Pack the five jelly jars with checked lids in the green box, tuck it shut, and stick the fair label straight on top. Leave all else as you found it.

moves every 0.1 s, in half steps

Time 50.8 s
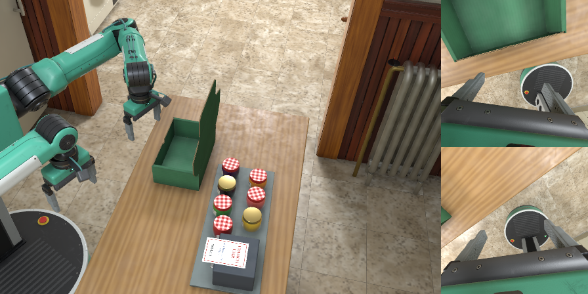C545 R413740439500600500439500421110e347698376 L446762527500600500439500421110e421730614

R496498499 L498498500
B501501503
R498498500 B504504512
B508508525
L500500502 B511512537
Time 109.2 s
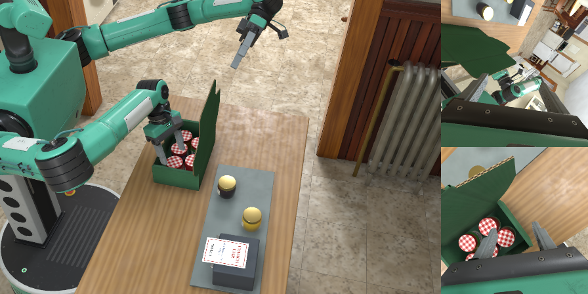C545 R472758492523596481434501425066e420688420 L516699532457548424512419442098e472714625

R482490496526542504500 L430524536512496482500
R479488493532550505500 L410530545515496477500e460506597
R481486494534554506500 L398534551518496473500e454500596
R483484494534556506500 L396536550520496474500e446498592
R485486493533556507500 L398540551520496474500e447500582
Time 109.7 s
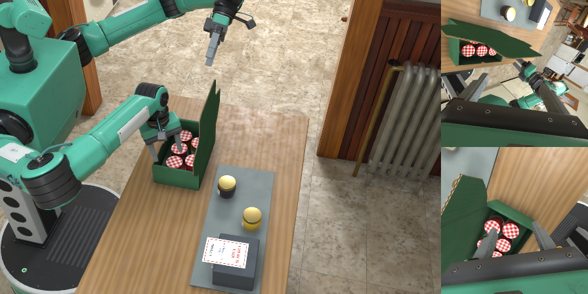C545 R467755491514599500408513464066e413692410 L493707544473566430499427431098e461715650

R488486491533554509503 L399540549523496472500e446500574
R490486492530554511500 L399548539525496469500e452496559
R494486492530554513500 L403558521528496465500e460484540
R496484491531554515500 L420572492533496462500
R499484487531554517500e472514471 L443580462537496461500
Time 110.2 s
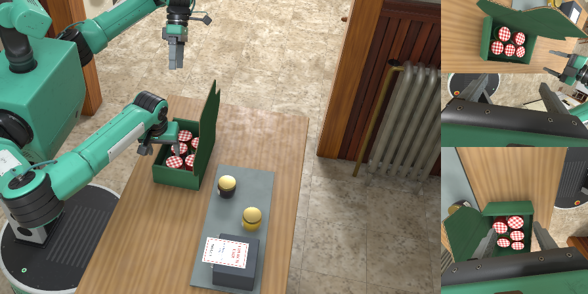C545 R466751489510597520401507511069e406696401 L471720552496584445485445418098e450712663

R501486486531554519500 L469582436535496465500
R503486488528554521505 L489576420532496468500
R505484489528552523500 L504572411529498472500
R507482487530552523505 L511568408529498474500
R509482486529552525500 L514564411527498473500e548464359
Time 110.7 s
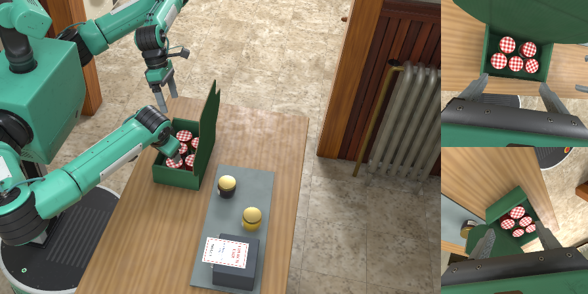C545 R467747485507589544423477559077e399700394 L467743531527593475477481405098e464702636

R511482486529550527503 L513558415524498475500
R515480489528548529500e483510486 L511546435519498480500
R517482487528548529503 L508532455513498487500
R521480488530548531500 L504514480
R523480489529546533504 L499504496
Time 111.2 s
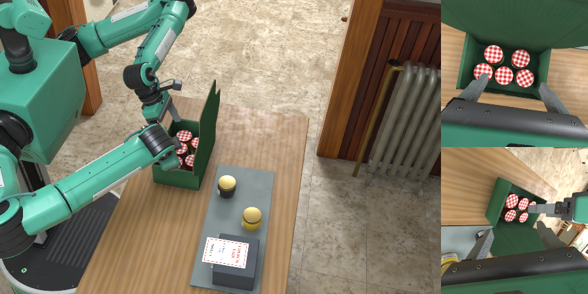C545 R471743482509579561460446574083e393704390 L470754515541591490477500403098e470697611

R525482487529544535500 L498498502500500500500
R528482486531542536505
R529480482533542536500 L500498502
R531480482532542538504
R535480483530540538500e500508498
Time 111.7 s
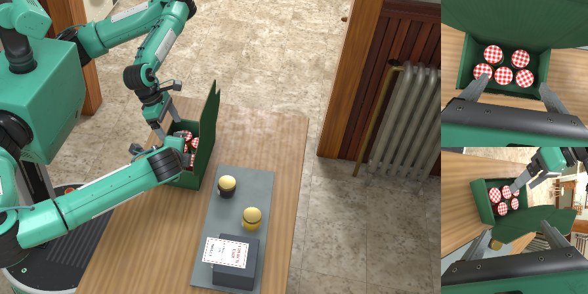C545 R479738476514560579517420558096e391709387 L470755515541591491477500403098e470697611

R534480485530536538500e500508498
R528484486526530530500e502508498
R523488489519524523500
R511492496511514513500
R502496500505506505503
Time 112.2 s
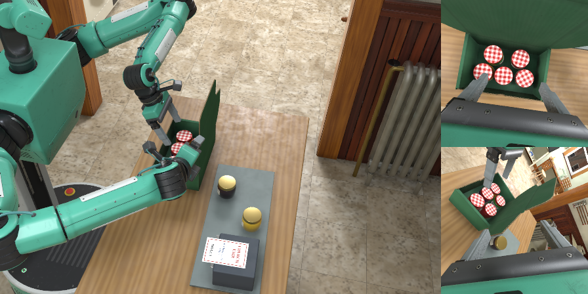C545 R487735473521547586549419532096e391710387 L470755515541591490477500403098e470697611

hold
hold
hold
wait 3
R499498504 L499498506
L501498506
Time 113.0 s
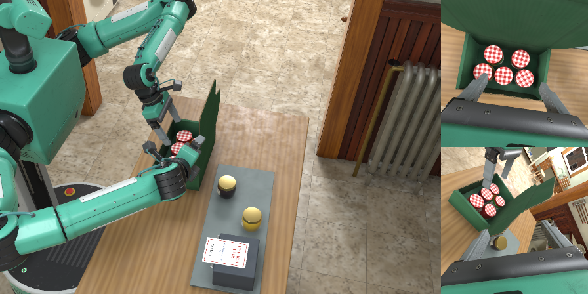C545 R487735473521547586549419532099e391710387 L470755515541591491477500403098e470697611

hold
hold
R497498503
R499498506 L498500502
R503496523 L495514503
R506496544498498498500 L493532505
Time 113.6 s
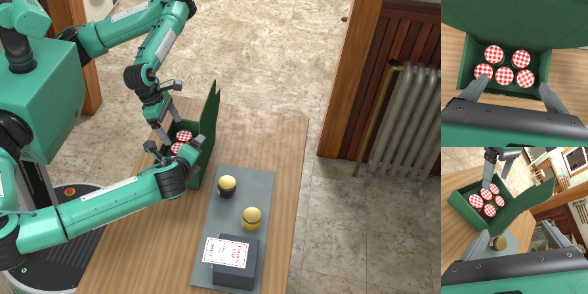C545 R487734475521547586549419532099e392710387 L470756516541591491477500403098e471698611

R513498569 L490556508
R518498586498498498497 L488572510e513534497
R519496590499498496500 L483570511e512532494
R516496586497496493500 L482554508e510526494
R505496567496490483500 L478536507
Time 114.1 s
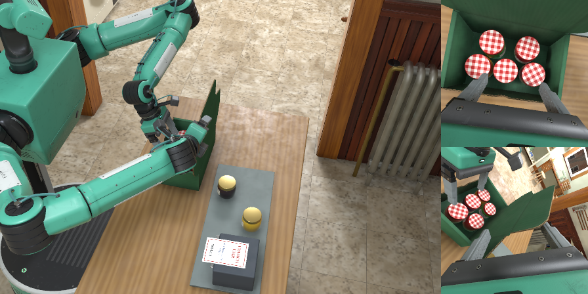C545 R492734495520547586546418535096e404706395 L467772517541591490477500403098e473705610

R494496544493484470494 L478524507
R483498523491478457500 L485510505
R475500511489472450493 L494502501
R470506506487470450500e494522488
R471508502485470447491e492520488
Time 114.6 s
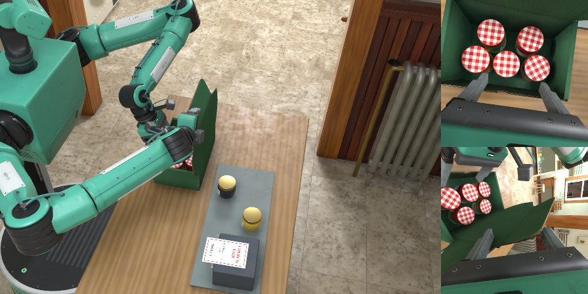C545 R488735501520548586506412548083e405709395 L464775518541591490477500403098e474707609

R472514498483468447500e492522488
R477518495481468449487
R481526492477468450500
R486530489472466453484
R491534486471466455500
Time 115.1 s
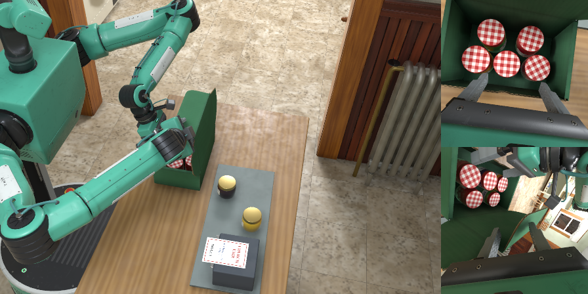C545 R482739501520553583459428556054e403713393 L464775518541591490477500403098e474707609

R497534485475466455491
R500528484480470461500
R501520486486478472509 L500496502
R499504496497496495500 L502476500
R497492505506514518519 L505454503500502500497
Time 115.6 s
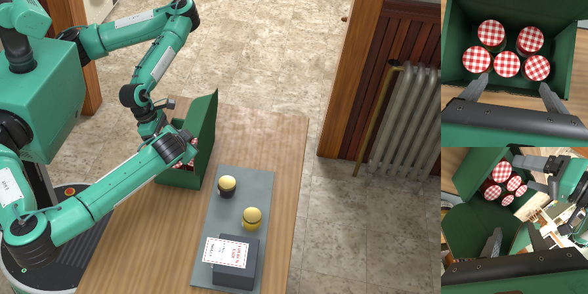C545 R482745497519560578427456552049e403717392 L464775518541591491477500403098e474706609

R497480514513526534500e503478507 L521438525503508497497
R500474516517532543511e501474506 L539436554506516491495
R504466511522536548500 L553450584509526488500
R506462501524536548507 L561468600511530486493
R505454477519530543500 L564478607514532485500e454514633
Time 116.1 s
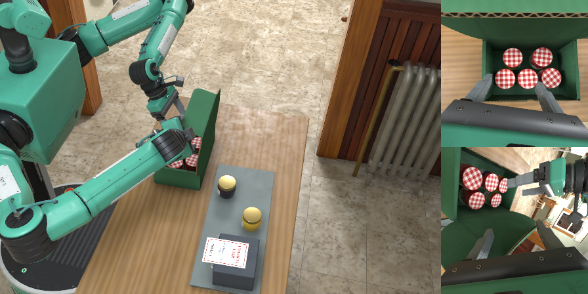C545 R482738499520553583467424556082e402712392 L475760533546588488461508408083e467702631

R501446449511522533500 L564480609514534485494e442518628
R493448423490508506500 L562480606514534485500e435526623
R486460407469492481497 L565480605514534483495e431534614
R496486411453480465500 L566480599517536481500
R511512423444476459494 L568482589517540479500
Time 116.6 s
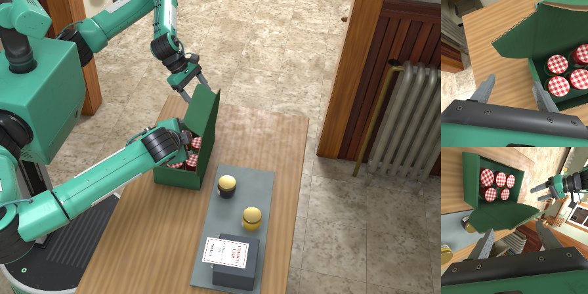C545 R481728482522561576473429565079e392706389 L491756558554583484439524424072e449709663

R521530433440474456500 L570486563519548478500
R525534436438474455497 L568490536522552476500
R527536436438474455500e493478505 L562492508524554475500
R528534441438476455500 L559494493523554472497
R531538454439476453500 L565496478520552474500e516500485
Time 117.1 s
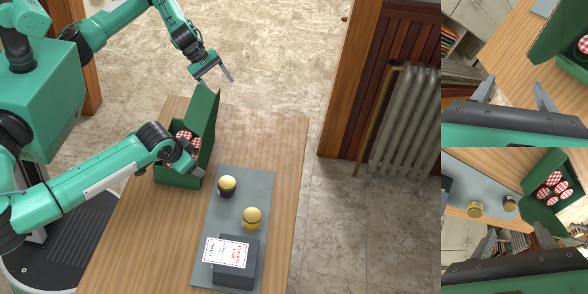C545 R489737463540583539436495577072e390701389 L511753569561574471421553469069e442716672

R536544469441474454500 L573496467517546479500e529492472
R543554491440474456500 L566496462511530486500
R547560511442476456500 L549498464506512493500
R539550519453482465500 L526498477
R527534516467486474500
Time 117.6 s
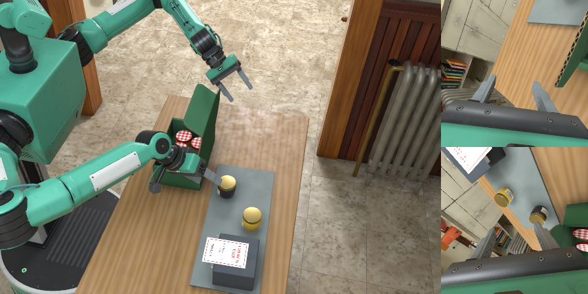C545 R500751461566574509432555549072e396699393 L526753561561571463422563492069e449714665

R512518509481492485500
L496496499
hold
R498498500
hold
hold
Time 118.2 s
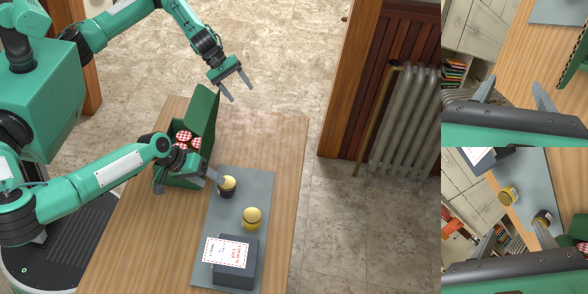C545 R502753462571571505434563541072e398700394 L526753561561570463423563492069e449714664

hold
R498498498
hold
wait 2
R485494511 L483492492
R475488521 L468488487
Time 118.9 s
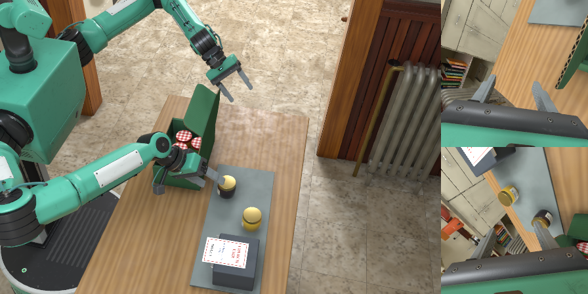C545 R501753463570571505434563541072e398700394 L525752560561570463422563492069e449714664

R469484528500498498500e499486506 L458484484
R469484530 L458484486
R466488531 L458486484
R466490533 L457486482
R465492539 L452486477
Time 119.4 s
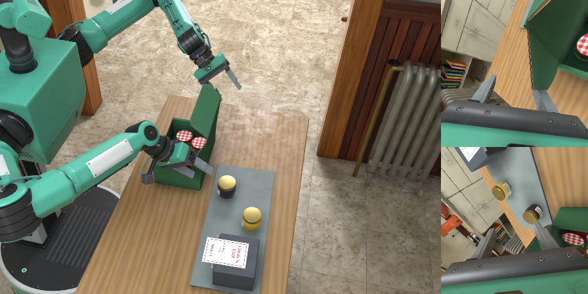C545 R493750469571570505434563540072e397696395 L515749557561571464423563493069e448713665

R465500535 L453496481e501490496
R470506534 L456502484e501490494
R473508537 L457504482
R479508540502498500500e519492515 L460504477
R484506542504492501500e517494514 L465504472498504502504
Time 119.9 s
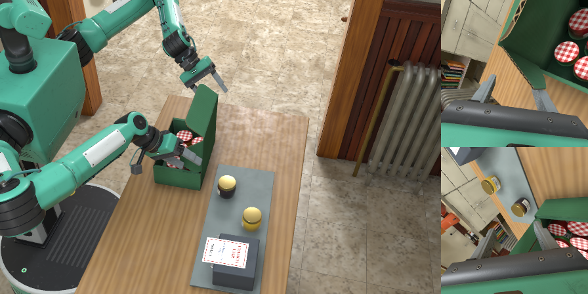C545 R485751478571570506434563540072e399695397 L503750552561570463423563492069e449710664

R496502536506474499500e502508498 L476502470496522501500
R506498530506456499504 L486500470495540503504
R508498526509444498500 L493498470493554505500
R506500530511440498503 L493498470491560504503
R502500529511440498500 L490500471489562502500
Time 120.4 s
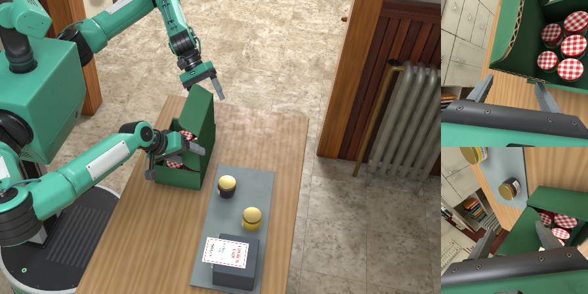C545 R486752487562569537422561515079e397700393 L500751544541570441423561518079e448714666

R502500529509438498500 L490500473489562502500
R497502530509438498500 L486504472491562502500
R493506529511440498493 L481506473491562502494
R488510526509446498500 L476510478491556502500
R483512523507456497492 L474510486491546502491e520530482
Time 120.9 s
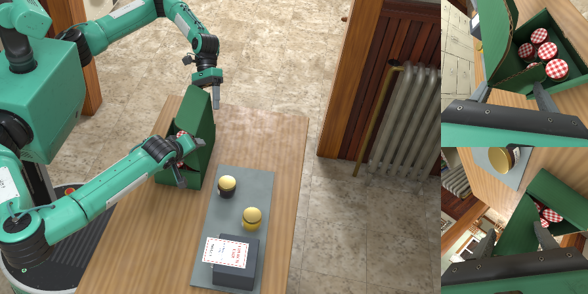C545 R486753494534564569425562479073e401716391 L496752538501565424441562552074e453724663

R478516517504472499500 L475514494496530501500
R475520513502486500495 L475518501498516500496
R474524508500494500500 L475522503
R476528505498498500497 L478524505498502500497
R479530501 L484524509
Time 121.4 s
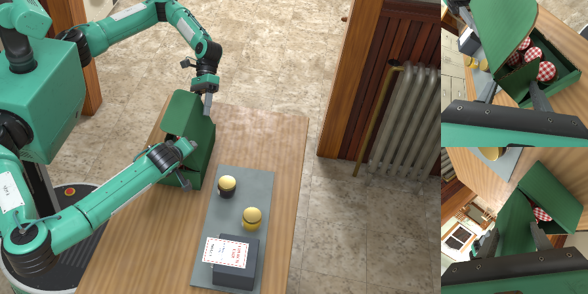C545 R481758496525562574429564471060e402723390 L490758538489563423449563559058e453728663

R480530498e493508494 L488524510
R482526490e488506491 L491522514
R485520484e489506493 L496514518
R489512487 L497508514
R493506494498498502497
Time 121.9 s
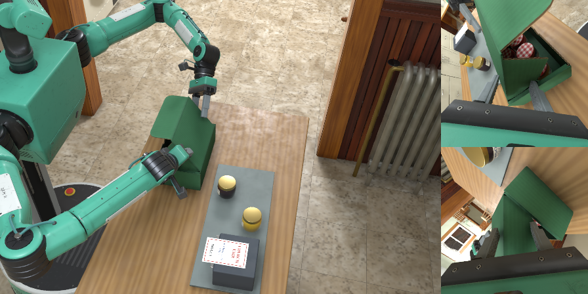C545 R478763494525562574429564471059e398725388 L489762541489562423449563558058e450731666

hold
hold
R496502499500500500500
hold
hold
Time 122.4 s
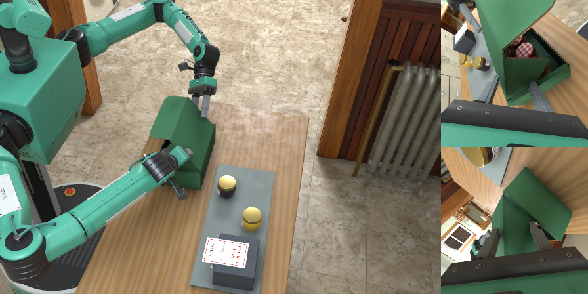C545 R478763494525562575429564471057e398725388 L489763542489562423449563559058e450731667

hold
hold
L498498498
hold
L498498498
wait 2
L502496509500500500516
L504492519500500500534
L490482518
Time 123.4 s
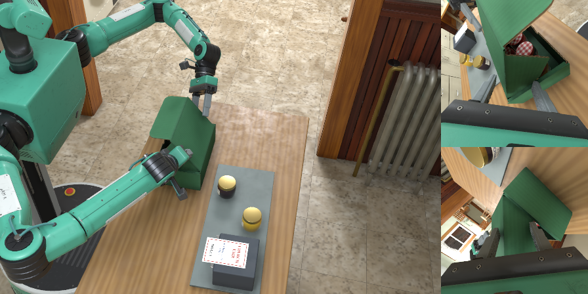C545 R478763494525562575429564471057e398725388 L490762543489563423449563559079e449731667

L471474512500500500521
L460474505
L460480503
L467492503e490492508
R495498497 L473504502
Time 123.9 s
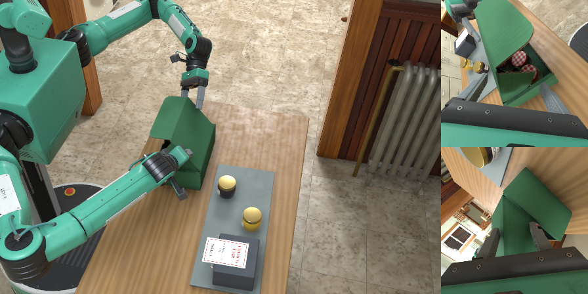C545 R478763494525562574429564471057e398725388 L482757545489563423449563559100e445729671

R493488484 L479508503
R491476469498498500490 L483508502
R484454462493496496500 L485508503
R479436467485490495470 L483510502
R470418487474482490500e500442510 L483512502
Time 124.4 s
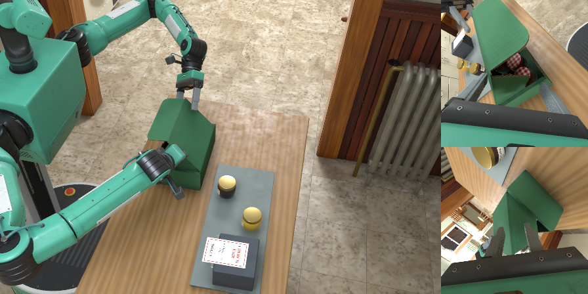C545 R475755487523565572431563465027e393722386 L478760546489562423449563558100e443730673

R464410512462476485487 L485510503
R460428548456470484500 L489506504
R460458575456470484495
R460482594456470484500
R461494600458472484492e570416588
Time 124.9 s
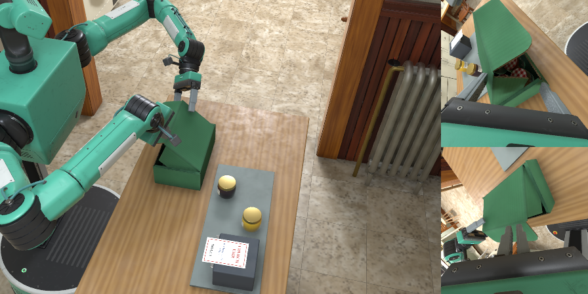C545 R467740498519584552450553431008e404702397 L476761547489562423449563558100e442731674

R465500603460472485500e568416599
R467502599462472485500
R478510589468478487500
R489520575477484491500
R498530555485488495500
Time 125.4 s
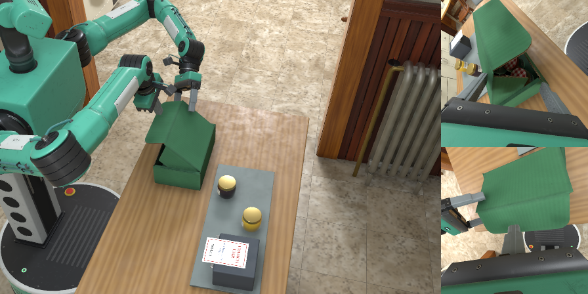C545 R460742525521595524476529407000e420684424 L476762547489562423449563558100e442731674

R502536537491492496500
R500536518e519502527
R499534506
R500530498 L497500497
R503528497
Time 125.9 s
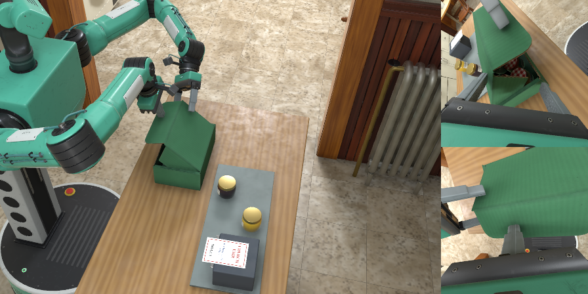C545 R460752530522595521480525405000e425685430 L476762547489562423449563558100e442731674

R507526495 L494500499
R512524494
R513522495 L496500499
R513520495 L494502499
R512518494 L492504498
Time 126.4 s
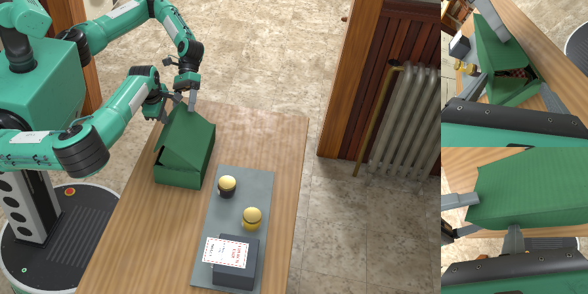C545 R464758530522595521480526405000e427689430 L475762547489562423449563558100e442731674

R511516496 L492504500
R509514496 L490504500
R507514495 L488506499
R503516497 L482508498
R498520500 L476510499
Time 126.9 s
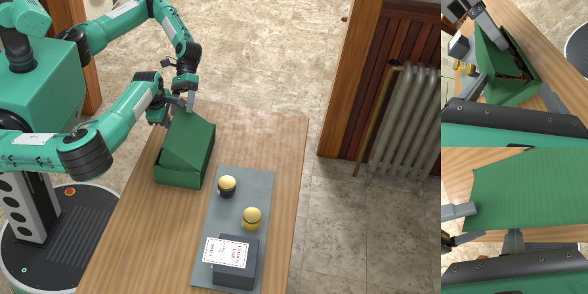C545 R466762529521595521480526405000e429691430 L473764547489562422449564558100e441731675

R494520501 L474512498
R492518500 L474512498
R492516498e503500505 L476514499
R492514498 L478514499
R492510500 L482512498
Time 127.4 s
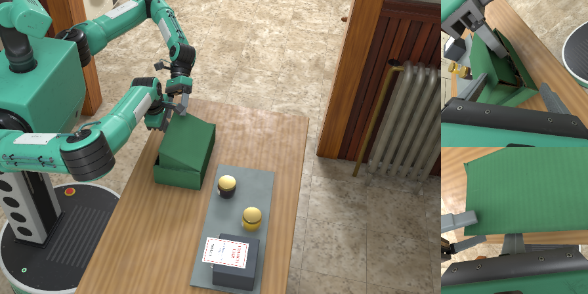C545 R464768529522595521480525405000e430692431 L468767547489562422449564558100e439732676

R492506500 L486510497
R496502499
hold
hold
hold
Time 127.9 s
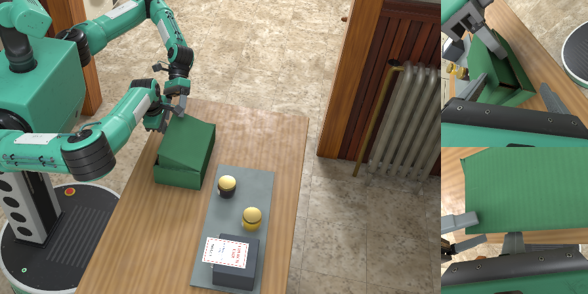C545 R463769530521595521480525405000e430693431 L467768547489562422449564558100e439733677

R484484500
R466466496 L496502499
R459436481 L492508500
R460418460500504498510 L488514499
R479430430507516495507e433480425 L484522500
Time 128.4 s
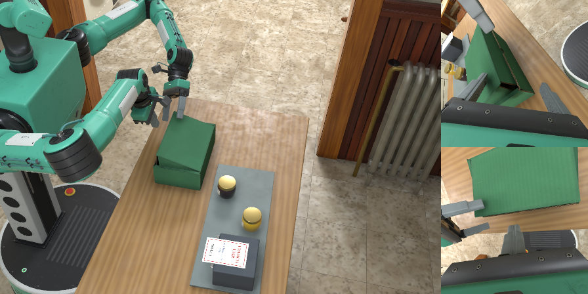C545 R455756524524595521478526406009e423687426 L466770547489562422449564558100e438733677

R503456404514528493509e422502402 L482526500e498502502
R523482388521536490500e419526394 L485530501
R532498384521540488504e421540398 L489528502
R535506383521542488500e419548406 L491526502
R535506383521542488505e415552415 L492522500
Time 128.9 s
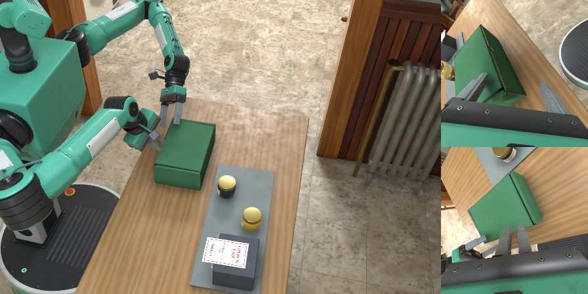C545 R462753495541587527452546425017e402693400 L463778548489562423449564558100e437734678

R535504383521542488500e414554425 L494516499
R535506383521542488504e416554436 L496512499
R535504383521542488500e418556445 L498508500
R535506383521542488504e420554453 L500504500
R535506381521542488500e426548465 L499486504
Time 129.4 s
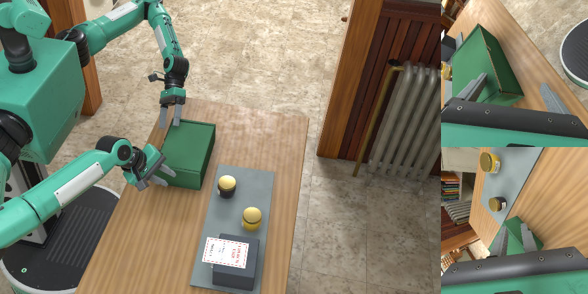C545 R472755464559577524435564459025e379708383 L463779548489562422450564558100e437735678

R535504381521542488505 L503462507504502501491
R535502381521544488500 L513432507511508496500
R533504380521542488504 L526416502520516492483
R533504382519542488500 L541420491529526488500
R529506390519540488500 L553434483538534486483e584440418
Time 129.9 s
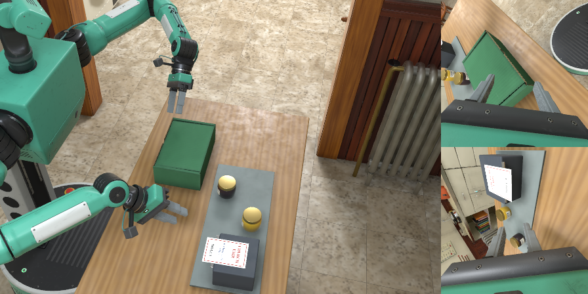C545 R481757432574566512433575498034e363720377 L470762548483575436463556574065e444728672

R524504413514530491500 L560442479543538483500e588430401
R516502440510520494500 L558444478543540481486e579432395
R507498471505512497500 L556450480541540481500e568434388
R500498492502504498503 L554460477541538481491e557436386
R498496502 L551480473543538481500e549444382
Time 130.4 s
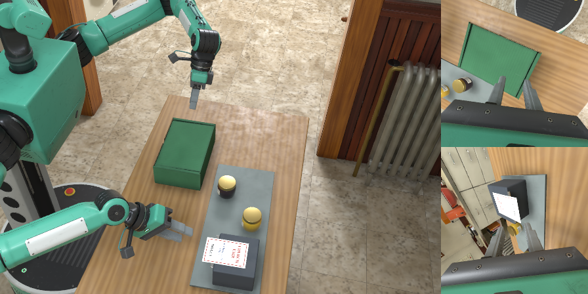C545 R484758421578563507437577512037e358723376 L485749541482595476502525597034e463710645

L544500467541536481496e543458383
L534512469535530483500e533474401
L522516476525524487500e521482425
L510512490514514493500
hold
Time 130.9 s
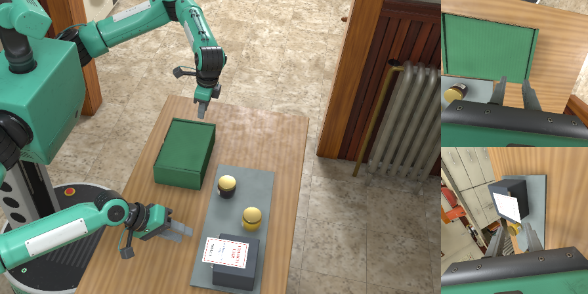C545 R484758421578563507437577512037e358723376 L492752535490599503524500597030e470703623

hold
hold
hold
hold
L499500504
hold
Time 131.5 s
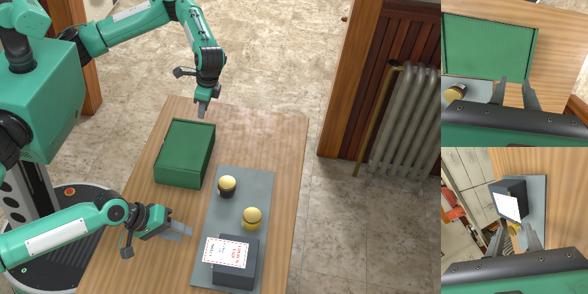C545 R484758421578563507437577512037e358723376 L492752535490599502524500597030e470703623

R499496504
hold
R500498502
hold
R503506503
R512522503
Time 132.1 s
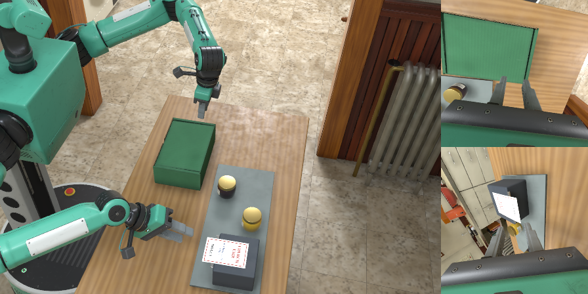C545 R485759421578563507437577512037e359723376 L492752535490599502524500597030e470703623

R522538501
R529550500e534502504
R533548501e541496507
R533534499e539498507
R533518497
